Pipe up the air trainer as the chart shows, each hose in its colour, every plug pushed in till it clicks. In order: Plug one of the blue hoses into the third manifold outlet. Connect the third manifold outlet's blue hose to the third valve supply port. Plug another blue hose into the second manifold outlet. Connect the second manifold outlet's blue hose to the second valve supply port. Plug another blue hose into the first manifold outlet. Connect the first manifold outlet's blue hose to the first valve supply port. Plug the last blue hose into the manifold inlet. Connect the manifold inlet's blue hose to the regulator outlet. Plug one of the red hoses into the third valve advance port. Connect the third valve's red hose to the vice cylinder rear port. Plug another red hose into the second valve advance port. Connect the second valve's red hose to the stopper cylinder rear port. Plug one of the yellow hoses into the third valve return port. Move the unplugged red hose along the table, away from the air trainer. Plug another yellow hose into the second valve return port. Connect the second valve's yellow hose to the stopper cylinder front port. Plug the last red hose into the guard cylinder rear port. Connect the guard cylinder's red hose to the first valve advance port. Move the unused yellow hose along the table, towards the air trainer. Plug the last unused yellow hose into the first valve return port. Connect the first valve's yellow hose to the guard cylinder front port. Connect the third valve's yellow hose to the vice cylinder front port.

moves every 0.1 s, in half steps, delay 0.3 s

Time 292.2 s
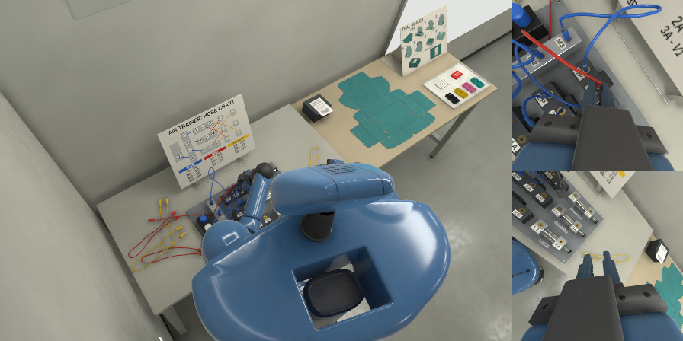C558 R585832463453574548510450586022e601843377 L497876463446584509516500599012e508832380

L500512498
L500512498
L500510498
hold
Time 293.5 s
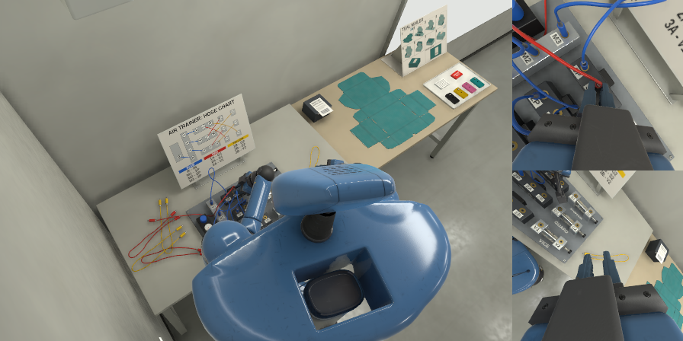C558 R585831462453574548510450586022e601843377 L497879463445583510517499599012e509832380

L500502498
hold
hold
L500502498500500500510
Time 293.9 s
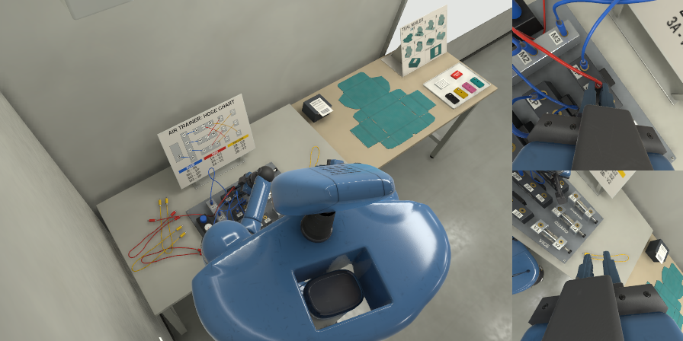C558 R585832463453574548510450586022e601843377 L497880463445583510517499598012e509832380

hold
hold
hold
hold
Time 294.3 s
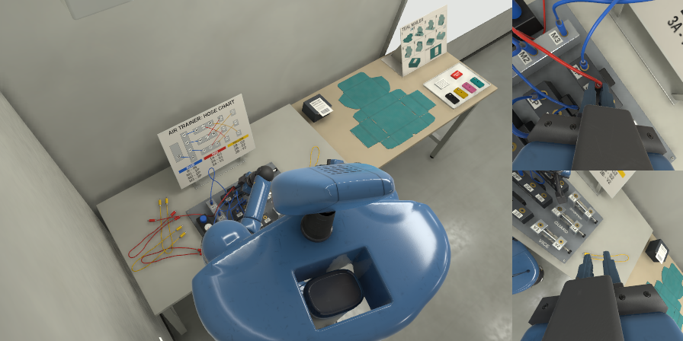C558 R585832463453574548510450586022e601843378 L497880463445583510517500598012e508832380

hold
L502498500
L506490499
L512478498500500498500
L524462495498500492500
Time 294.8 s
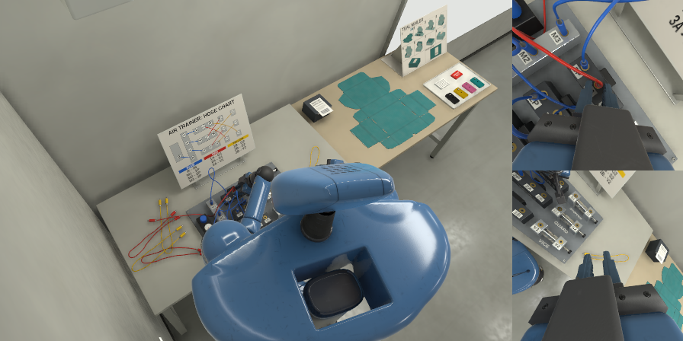C558 R585832463453574548510450586022e601843377 L497881463445583510517500598022e508832380

L533446494497500486500
L538434495498502480500
L536426497500506480500
L524424499507520493500
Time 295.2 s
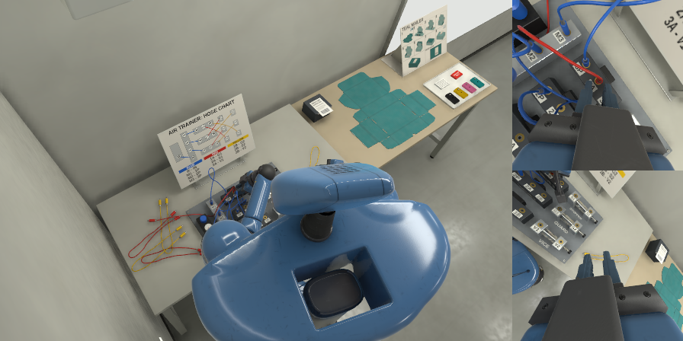C558 R585832463453574548510450586022e601843377 L500876462448585509517500598022e509832380

L511424504516534507500
L499424506520542521500
L489422506520544531500
L469424498511542537500
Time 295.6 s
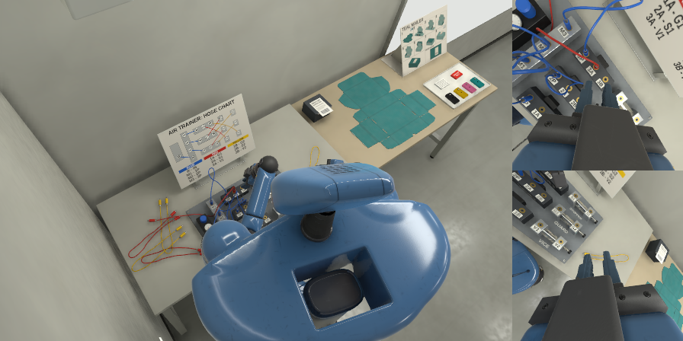C558 R585832463453574548510450586022e601843377 L508860462459590515525496597022e510832380

L449432491501538536500
L426456484491536536500
L406480475481536538500
L396502469471532538500
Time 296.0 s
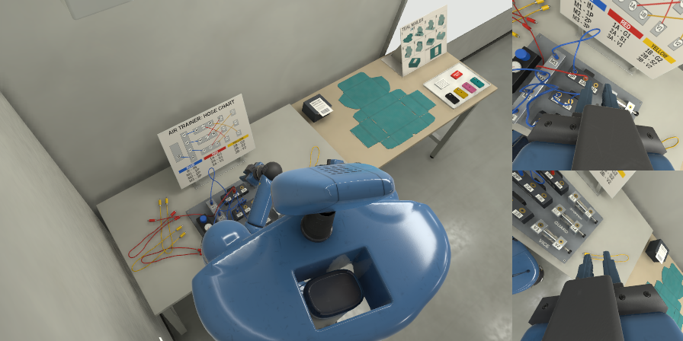C558 R585832463453574548510450586022e601843377 L505843462451578540556493583022e510835373

L396516465462530538500
L398522465456528535500
L399524464451524530500
L402524466448524526500
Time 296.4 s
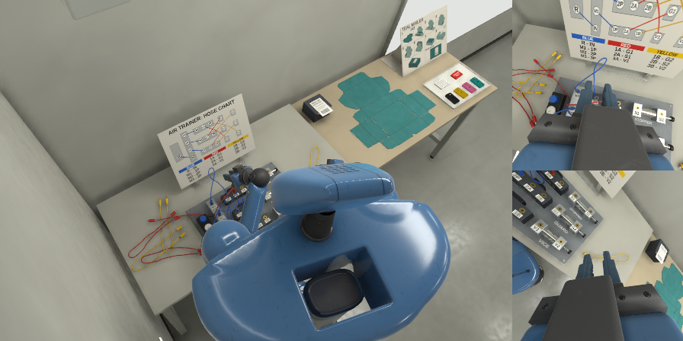C558 R585832463453574548510450586022e601843377 L486838457443569544574521564022e504839365

L404524466448524524500
L404522466447522520500
L404522466444522517500
L406522465444524515500
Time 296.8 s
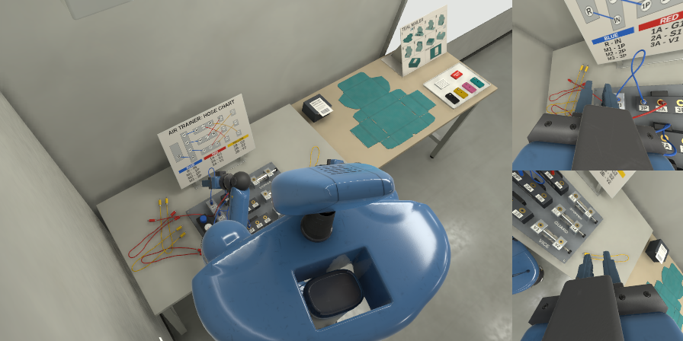C558 R585832463453574548510450586022e601843377 L464843450435569532576556533022e498840361

L406522467445526513500
L406522467447530510500
L408520469447532510500
L411520470449534512500
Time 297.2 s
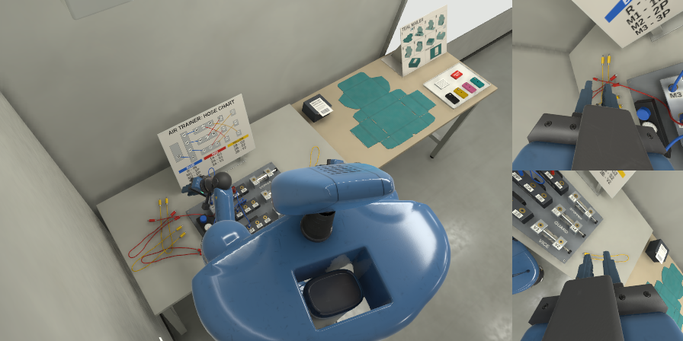C558 R585832463453574548510450586022e601843377 L442848442430569516569572492022e494840361

L415524473452536513500
L424532476453538511500
L433542478453538509500
L446552482451534507500
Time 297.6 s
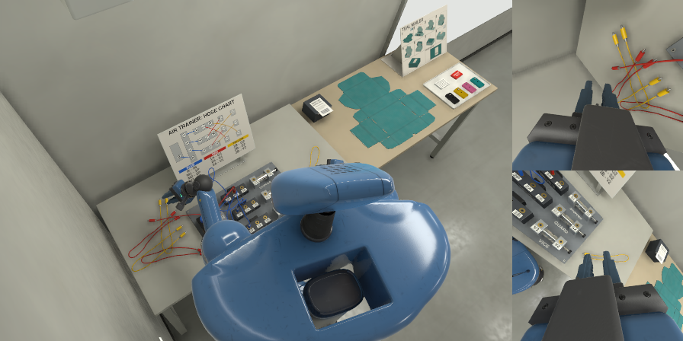C558 R585832463453574548510450586022e601843377 L422852435427568506556565449022e489840361

L459560486448532504511
L474564491447532500500
L484564493449528500500
L493560495457522498500
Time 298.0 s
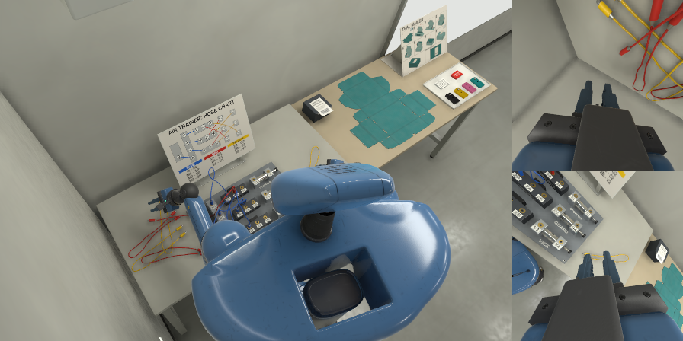C558 R585832463453574548510450586022e601843377 L406861430423564502533543416022e487840359

L497554496469516498500
L500544498485508499500
L502534500496502499500
L502522502
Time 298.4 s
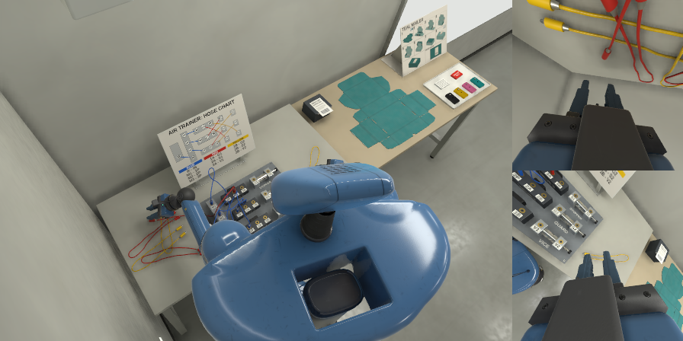C558 R585832463453574548510450586022e601843377 L402875429423563494514507401033e485839362

L500512500
L500504500
hold
hold
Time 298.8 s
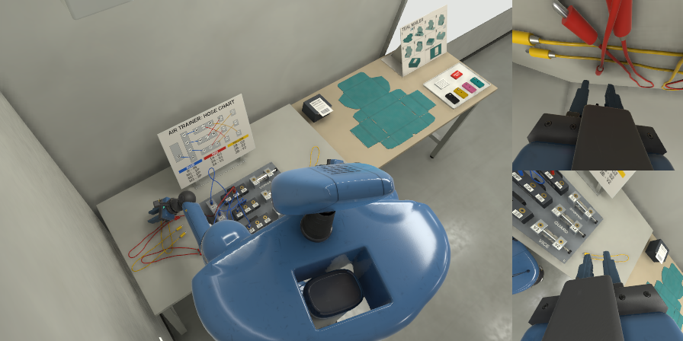C558 R585832463453574548510450586022e601843377 L402883428423563492510500401033e484839363

L500502500500500502491
L498506500500500508500
L498508500498502511500
L500506500498502513500
L500508498498500513500
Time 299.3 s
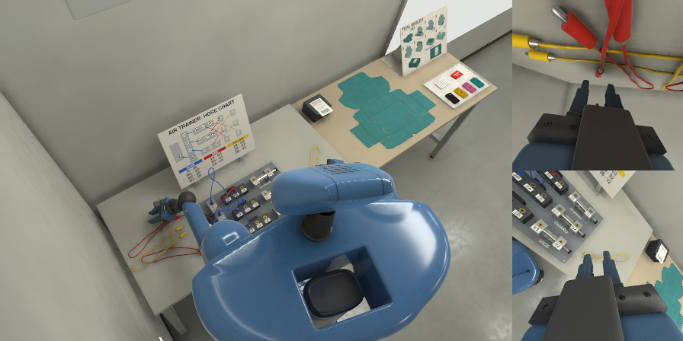C558 R585832463453574548510450586022e601843377 L402884429423563492510500401033e484839363

L498508498500500508500
L498510500
L500510500
L500510500
